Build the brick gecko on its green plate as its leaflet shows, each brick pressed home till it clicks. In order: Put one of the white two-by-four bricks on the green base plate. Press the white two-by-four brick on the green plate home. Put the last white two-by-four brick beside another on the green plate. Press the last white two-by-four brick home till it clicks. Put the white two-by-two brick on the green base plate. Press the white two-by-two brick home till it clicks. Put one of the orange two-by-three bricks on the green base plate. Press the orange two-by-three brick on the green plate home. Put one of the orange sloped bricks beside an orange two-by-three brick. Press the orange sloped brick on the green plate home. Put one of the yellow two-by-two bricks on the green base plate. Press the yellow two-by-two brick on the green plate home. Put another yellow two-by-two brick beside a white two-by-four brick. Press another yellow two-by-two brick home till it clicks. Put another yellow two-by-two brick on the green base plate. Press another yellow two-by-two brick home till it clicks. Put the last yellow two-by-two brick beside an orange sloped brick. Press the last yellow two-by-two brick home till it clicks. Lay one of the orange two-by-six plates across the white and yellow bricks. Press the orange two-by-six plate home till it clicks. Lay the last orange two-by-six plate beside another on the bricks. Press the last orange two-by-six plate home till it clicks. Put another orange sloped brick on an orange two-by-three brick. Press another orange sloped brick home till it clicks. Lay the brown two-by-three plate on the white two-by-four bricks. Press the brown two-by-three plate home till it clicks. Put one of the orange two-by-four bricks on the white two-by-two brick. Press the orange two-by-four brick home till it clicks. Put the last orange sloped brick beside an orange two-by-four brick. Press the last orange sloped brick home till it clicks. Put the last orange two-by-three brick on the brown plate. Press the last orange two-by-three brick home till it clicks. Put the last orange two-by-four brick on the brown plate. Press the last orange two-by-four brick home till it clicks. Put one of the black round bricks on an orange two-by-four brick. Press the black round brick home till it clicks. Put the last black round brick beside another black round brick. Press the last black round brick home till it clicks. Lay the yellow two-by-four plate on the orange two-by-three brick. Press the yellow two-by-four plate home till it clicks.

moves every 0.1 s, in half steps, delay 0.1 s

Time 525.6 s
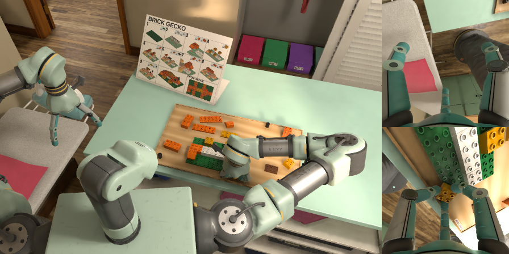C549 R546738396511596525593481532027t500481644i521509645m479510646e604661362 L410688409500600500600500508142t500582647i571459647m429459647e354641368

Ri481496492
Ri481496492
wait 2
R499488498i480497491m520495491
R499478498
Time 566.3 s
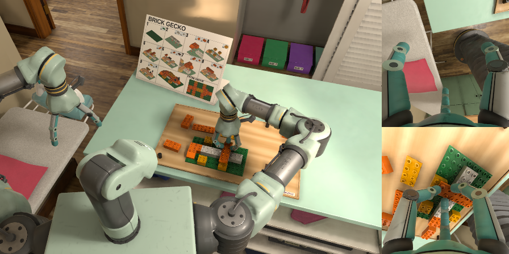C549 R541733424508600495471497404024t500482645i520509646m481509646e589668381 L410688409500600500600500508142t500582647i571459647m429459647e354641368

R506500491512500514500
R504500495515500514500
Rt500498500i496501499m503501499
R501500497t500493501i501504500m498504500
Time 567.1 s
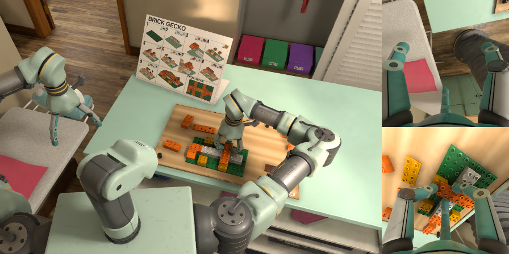C549 R541734424499600503471502404036t500473646i522513646m478513646e594670375 L410688409500600500600500508142t500582647i571459647m429459647e354641368

R501490497
R499486496
R495478482498500501500i499499500
R488474465497500499500t500503501i496497500m504498500
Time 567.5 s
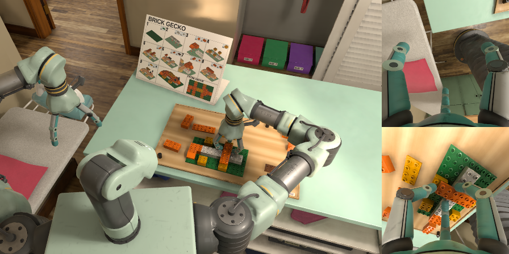C549 R541733423499600503471502404042t500472646i525515647m475514647e595669375 L410688409500600500600500508142t500582647i571459647m429459647e354641368

R485476457494500499500t500504501i495497500m505498500
R485482457t500505500i495497500m505497500
R490490468t500506500i495497500m505497500
Rt500506500i495497500m505497500
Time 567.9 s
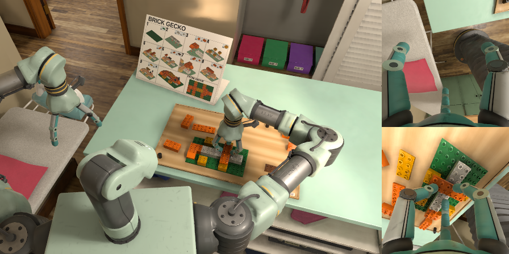C549 R539730418500600501471500404032t500476647i521512647m479512647e595668374 L410688409500600500600500508142t500582647i571459647m429459647e354641368

Rt500505500i495497500m505497500
Rt500506500i495497500m505497500
Rt500506500i495497500m505497500
Rt500506500i495497500m505497500
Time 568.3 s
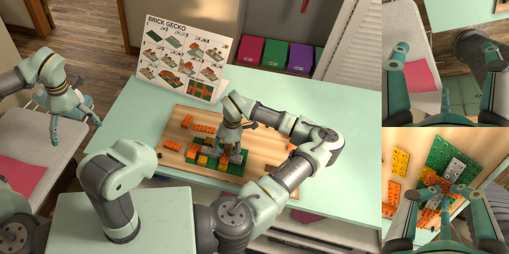C549 R539729416500600500471500404019t500483647i515509647m485509647e596668374 L410688409500600500600500508142t500582647i571459647m429459647e354641368

Rt500506500i495497500m505497500
Rt500506499i494497499m506497499
Rt500506499i494497499m506497499
Rt500505500i495497500m505497500
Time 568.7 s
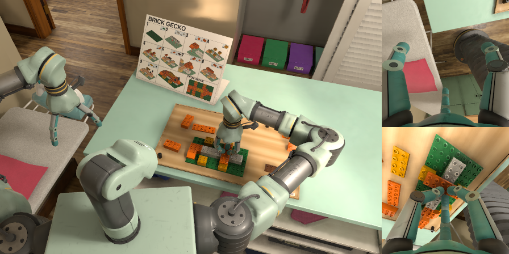C549 R539729416500600500471500404007t500490647i510506647m490506647e596668374 L410688409500600500600500508142t500582647i571459647m429459647e354641368

Rt500504500i496497500m504498500
Rt500501500i498498499m502499499
R499506496t500505497i494496496m506496496
R500516493i493496496m507496496
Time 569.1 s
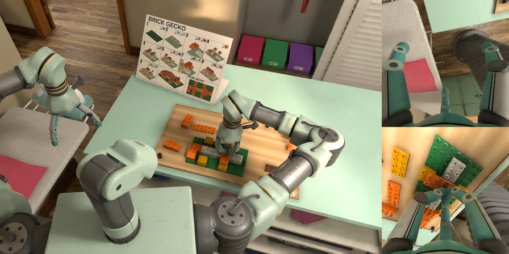C549 R539730416500600500471500404000t500493647i507504647m493504647e596668374 L410688409500600500600500508142t500582647i571459647m429459647e354641368

R500526493t500505498i494496497m506496497
R498530494
R499532496500500500500
R501538497
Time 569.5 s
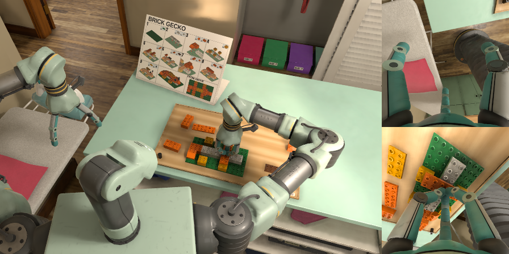C549 R539732415500600501471500404000t500492647i507503647m494503647e596670374 L410688408500600500600500508142t500582647i571459647m429459647e354641368

hold
R502532499497500499500i494498498
hold
Rt500513493i485493492m515493492
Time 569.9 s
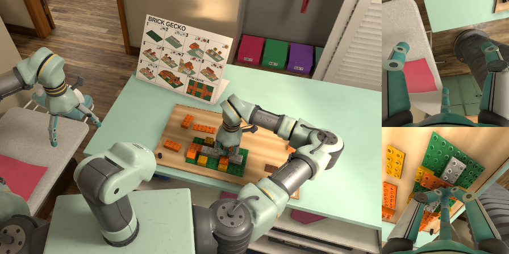C549 R539733415500600500470500404000t500492647i507502646m494503646e596670374 L409688408500600500600500508142t500582647i571459647m429459647e354641368

Rt500522486i475487481m525487481
Rt500527482i469484474m530483474
R505528497
R507514495t500525483m528483477
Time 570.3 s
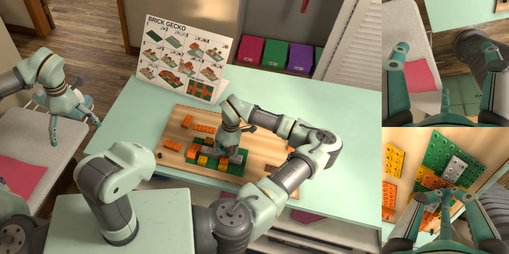C549 R538733416500600500471500404000t500494646i506502645m496503644e595670374 L409688408500600500600500508142t500582647i571459647m429459647e354641368

R508496497
R506480498
R504466499499502498500m528483476
R497464509500516500500i470483474m529483475
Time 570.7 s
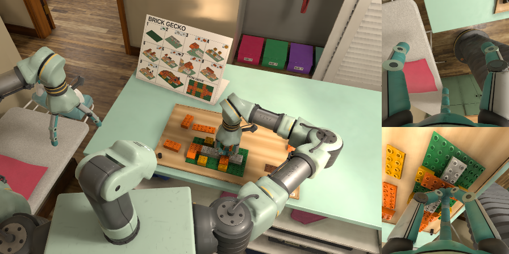C549 R539732416500600499471499404000t500494646i506503646m495503646e595669374 L410688409500600500600500508142t500582647i571459647m429459647e354641368

R488472525502536499500
R477484555502572499500t500515489i479489483m520488483
R466494584500604500500t500494497i501501496m498501496
R461498605500628500500t500482500i519512501m480511501
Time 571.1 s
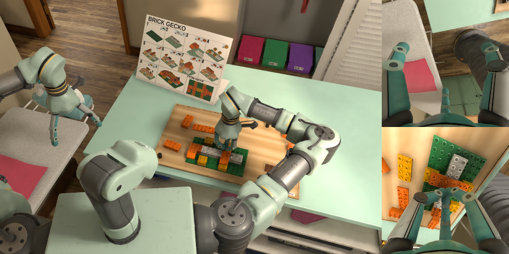C549 R536728423500600500443500418000t500492646i506502645m495503645e591669379 L410688408500600500600500508142t500582647i571459647m429459647e354641368

R457500617500640500500t500478501i521514502m478513502
R457508617499644498500t500480502i519512503
R458518615502642499500
R462520597502624499500
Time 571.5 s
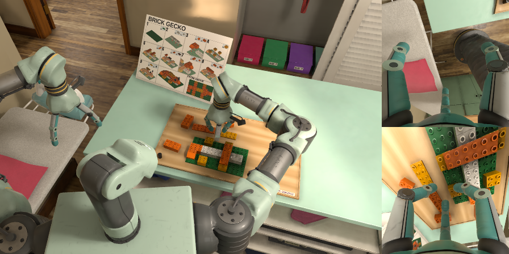C549 R531729439500600499405499470042t500471647i525514647m475514647e581672387 L410688409500600500600500508142t500582647i571459647m429459647e354641368

R470514577502598499500
R481506547502564499500
R490502524
hold
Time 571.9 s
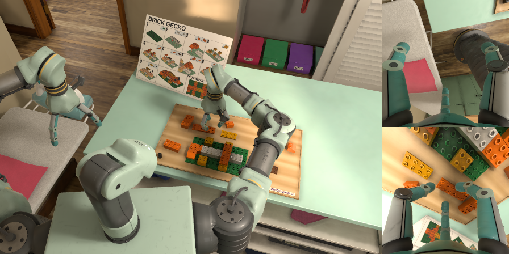C549 R526732451500600499402500520047t500468647i527516647m473515647e569676394 L410688409500600500600500508142t500582647i571459647m429459647e354641368

hold
hold
hold
R501506497t500502499i497498499m503499499
R502516499t500505499i493496498m507496498
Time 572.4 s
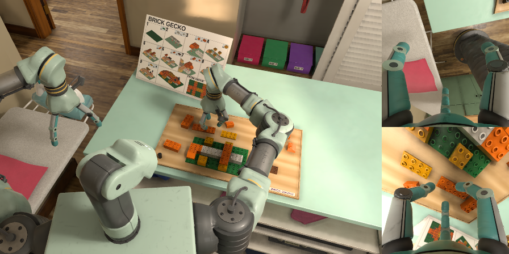C549 R526732452500600499403500524047t500468647i527516647m473515647e568676395 L410688409500600500600500508142t500582647i571459647m429459647e354641368

R502536499t500501500i498499499m502499499
R502550499t500504499i495497498m505497498
R501550497t500505501i498499501m502499501
R501538497t500510500i493496501m506497501
